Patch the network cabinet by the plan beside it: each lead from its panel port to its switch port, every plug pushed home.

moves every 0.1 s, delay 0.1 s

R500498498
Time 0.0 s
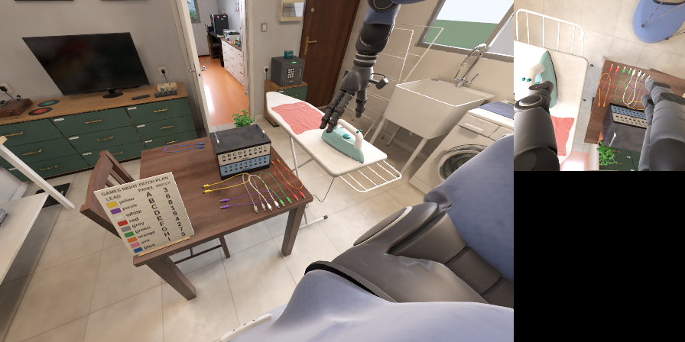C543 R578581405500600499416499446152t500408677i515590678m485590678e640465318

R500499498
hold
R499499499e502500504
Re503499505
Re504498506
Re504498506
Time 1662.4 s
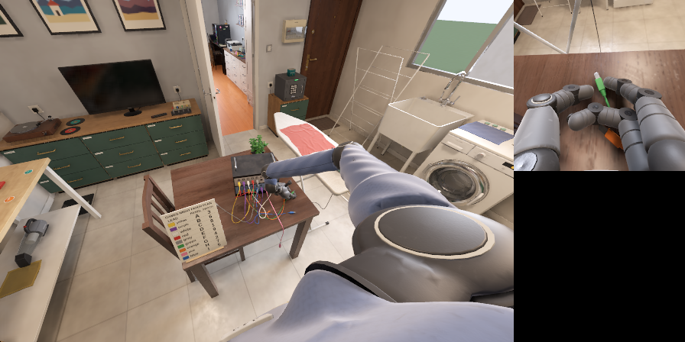C543 R556744451556572541542518411000t500479669i515516678m485475619e587610387

hold
hold
hold
R500498499
hold
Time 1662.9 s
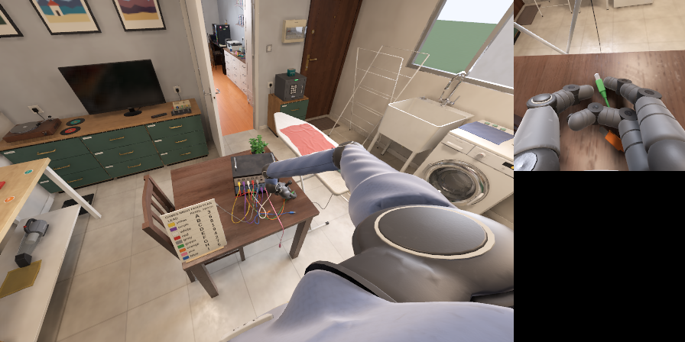C543 R556744452556572541542518411000t500479669i515516678m485475619e587610387

R500500499500499500500
R500502498500498500500
R501502498
hold
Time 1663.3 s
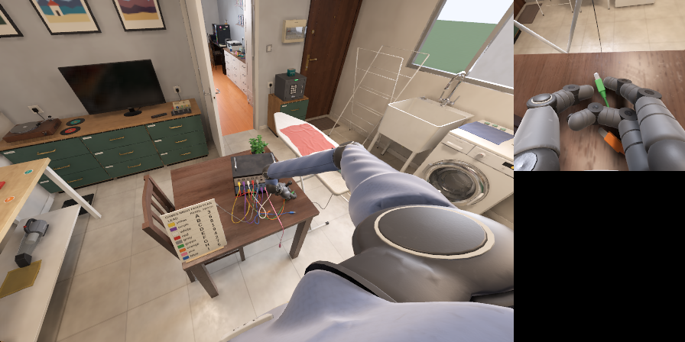C543 R557745452555572542544518412000t500479669i515516678m485475619e588610387

Rt500502498i500501501
Rt500502497i500502501
Rt500510496i500496501
Rt500508499i500482492
Rt500505501
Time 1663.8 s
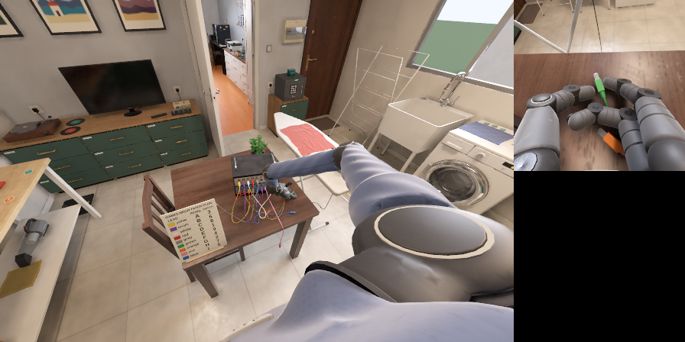C543 R557745452555572542544518412000t500485666i515514678m485475619e588610387

Rt500503502
Rt500506500
Rt500509498
R500499499t500512495
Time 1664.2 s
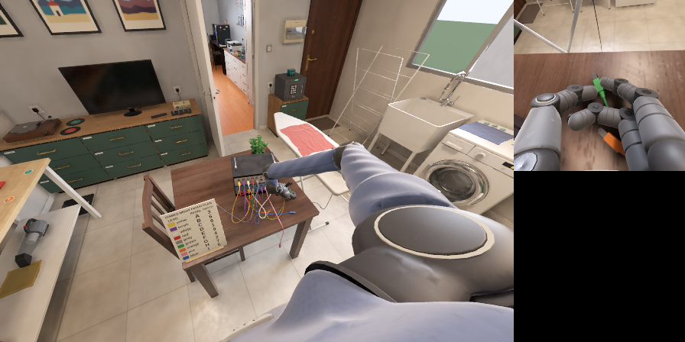C543 R557745452555572542544518412000t500486667i515510676m485475619e588610387

Rt500512494
hold
hold
R500498498
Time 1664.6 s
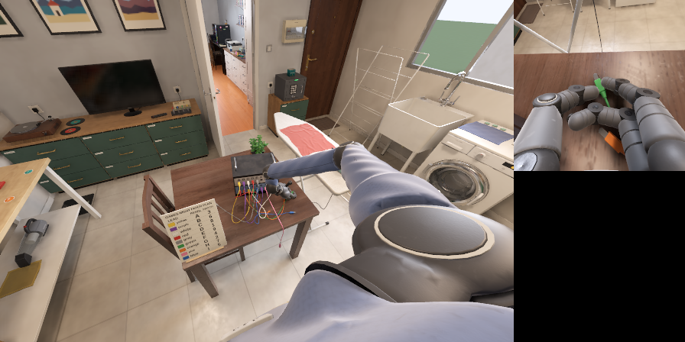C543 R557745452555572542544518412000t500488667i515512677m485475619e588610387

R500497498
R500494498
R500491498
R499489499
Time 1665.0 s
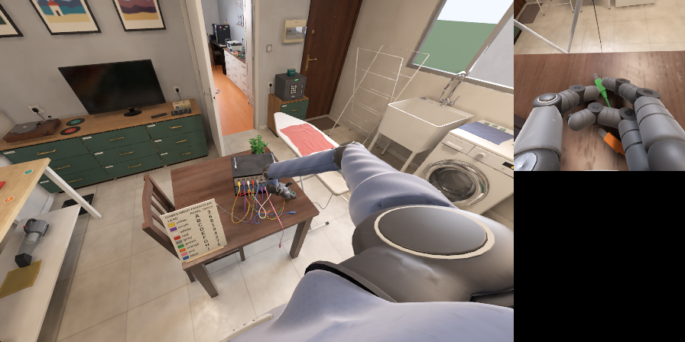C543 R557744452555572542544518412000t500489667i515513677m485475619e589609387

R500488499
R500488499
R500488498
R500491498
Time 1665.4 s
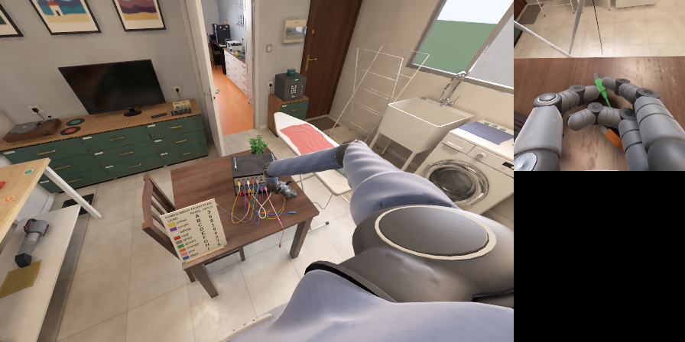C543 R557740452555572542544518412000t500489667i515513677m485475619e590607387

R500494498
R500496499
R499496499
hold
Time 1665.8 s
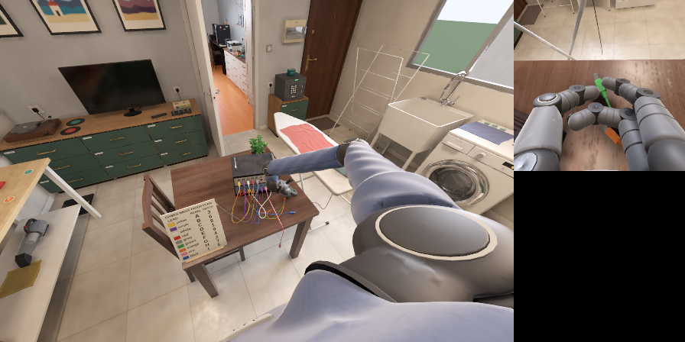C543 R557738452555572542544518412000t500489667i515513677m485475619e590606387

hold
hold
R500495497500498501500
R500490494500496502500
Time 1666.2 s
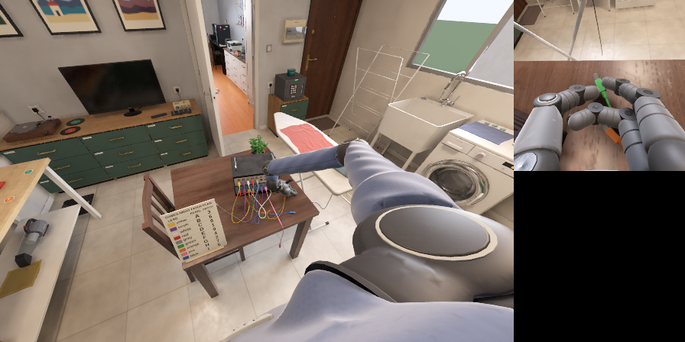C543 R556738452555572542544518412000t500489667i515513677m485475619e591606387

R501482490501493504500
R501476486502490506500
R499470483503487508500
R496468481503485509500
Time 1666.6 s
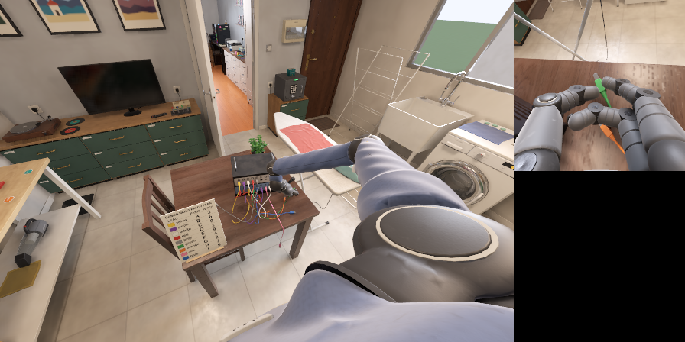C543 R557730447545574550553523418000t500489667i515513677m485475619e607597383

R492468480503484510500
R489470480503484511500
R486472480504484512500
R483473481504484513500
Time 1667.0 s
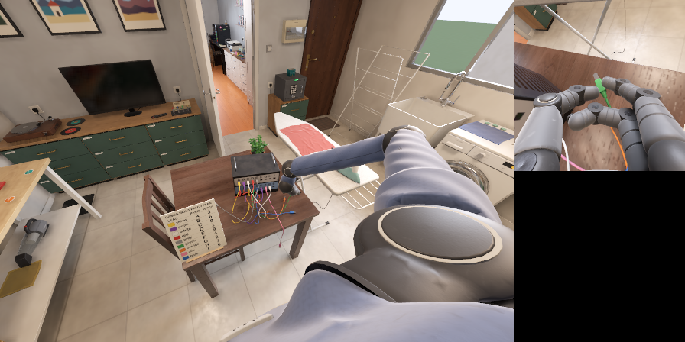C543 R552718440522577560565534433000t500489667i515513677m485475619e628583374

R480474482503483515500
R478476483503483516500
R476479485503484519500
R475483487503485522500
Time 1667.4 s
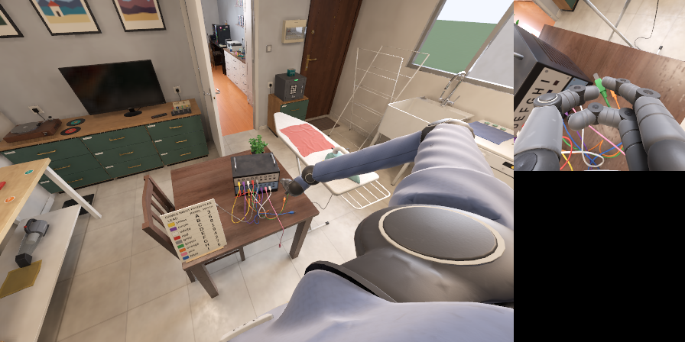C543 R542709433493576565570550449000t500489667i515513677m485475619e643574363

R474486491503485524500
R473489494502485525500
R472492497500487526500
R471496500499490526500
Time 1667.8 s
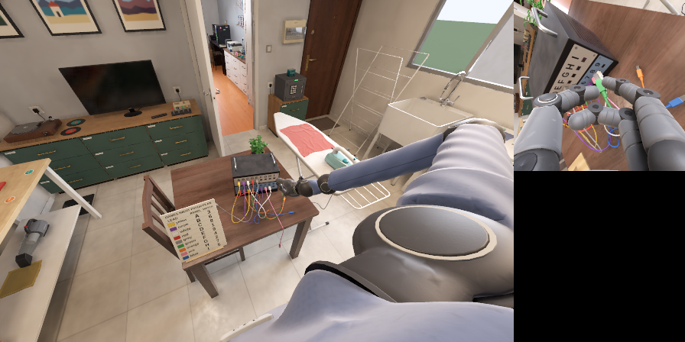C543 R530704430457566562558572463000t500489667i515513677m485475619e648572358

R470501504499493527500e487516511
R472505507498495527500
R474507510497496528500
R478509511497497530500
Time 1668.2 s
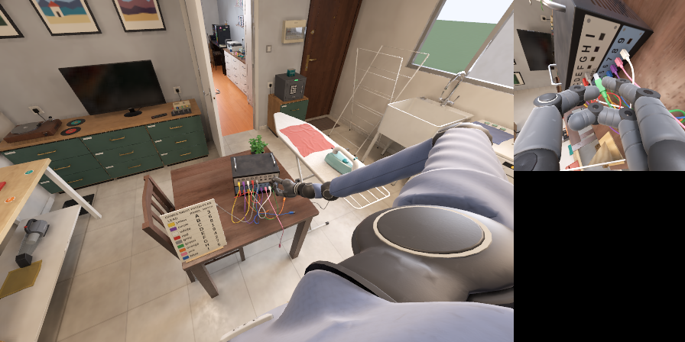C543 R518704432431547555531588463000t500489667i515513677m485475619e642581363

R484510511497499531500
R488511511496500531500
R489510512497500526500
R488508513498500521500
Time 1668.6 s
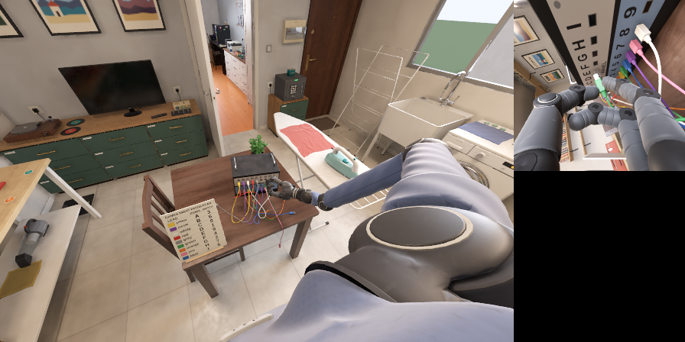C543 R511708438416518551493590457000t500489667i515513677m485475619e630600367

R491505510499501514500
R494503505500501508500
R498500502501501504500
R498499500500501502500e492508502
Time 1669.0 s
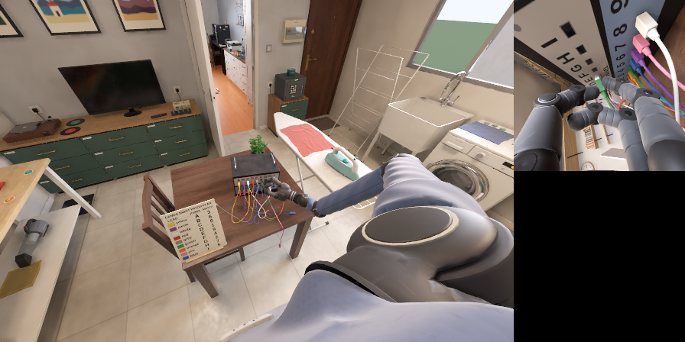C543 R508710441414504551478587456000t500489667i515513677m485475619e624611366

hold
hold
hold
hold
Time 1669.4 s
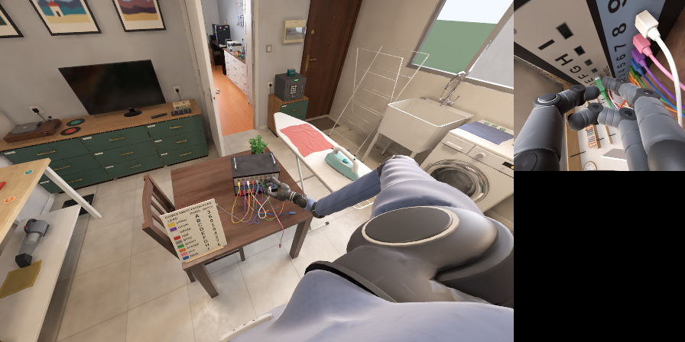C543 R508711442414503552476587456000t500489667i515513677m485475619e623611367

hold
R499498501499499500500
R500498503499498499500
R500497504
R499498503500499499500
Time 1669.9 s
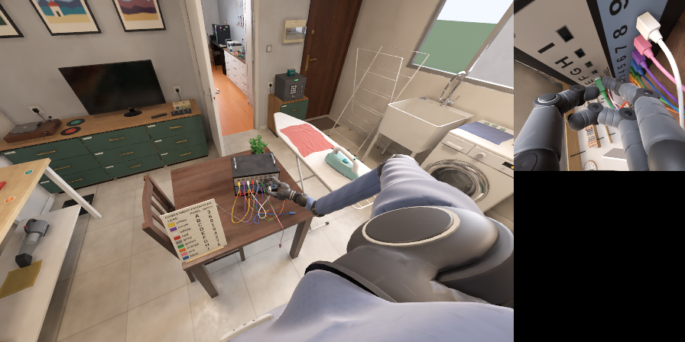C543 R508711443414504550478586455000t500489667i515513677m485475619e623610368

R499498501
hold
hold
R500498499500501500500
R499499500500502500500
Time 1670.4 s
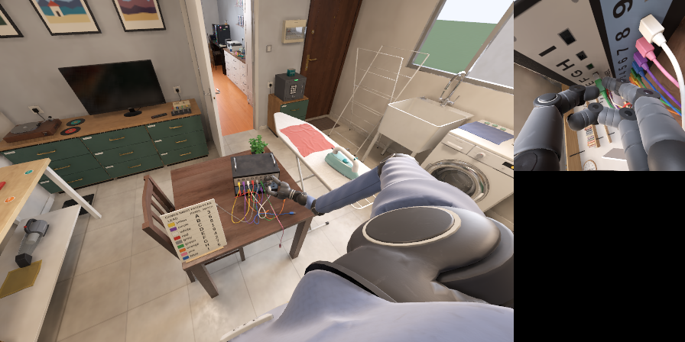C543 R508711444413504550478586454000t500489667i515513677m485475619e623610368

R499499500500503500500
R498498500
R499498501500502500500
R499498501500501500500
